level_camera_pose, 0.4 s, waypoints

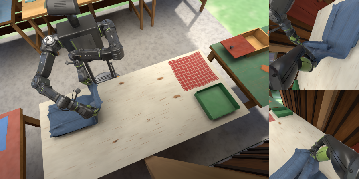R -303 888 272, 31 89 32, 72 0 -69, 0, tips 15 37 125, 24 49 125, 6 49 125, -10 43 56, -22 42 51. L -384 892 497, 40 92 -3, 8 0 100, 0, tips 14 -45 122, 16 -59 125, 1 -53 123, -10 -43 56, -22 -41 51. Base. Camera 1138, -4 90 43, 100 4 0
R424722318531589532572500431000t500500500i500500500m500500500r500500500l500500500 L404723374540592497508500600000t500500500i500500500m500500500r500500500l500500500 B500500500

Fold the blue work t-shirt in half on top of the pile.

R415713315536586536571500430000t506539478i494482491m498483489l501499501 L394714371543590497507500600000t506471484i503521491m504513493
